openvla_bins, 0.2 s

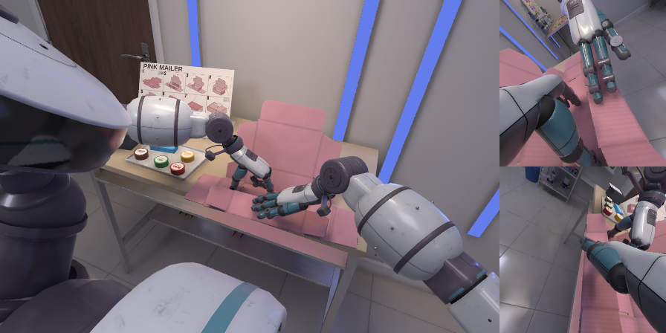R 121 177 834, 5 83 56, -80 -30 51, 38, tips 73 128 91, 37 178 119, 9 194 119. L 13 89 956, -2 80 60, -98 -14 15, 77, tips 22 9 152, 23 -121 155, 8 -55 93. Base. Camera 1445, 4 -81 -58

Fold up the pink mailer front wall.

128 128 128 128 128 128 49 128 128 128 128 128 128 126 125 129 128 128 128 128 128 128 159 128 128 128 127 127 128 128 128 128 128 128 128
